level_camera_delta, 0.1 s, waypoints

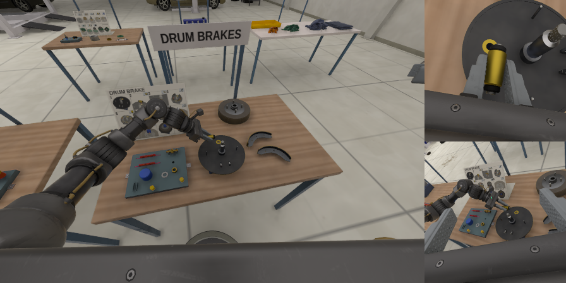R 335 105 225, -67 29 69, 75 23 62, 110. L -16 546 469, 68 72 13, 19 0 -98, 23. Base. Head -1 51. Camera 645, 0 78 63, 100 0 0

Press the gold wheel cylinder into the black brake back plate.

R501500499500500500500 L540507518500500500478 B500500500 E496501
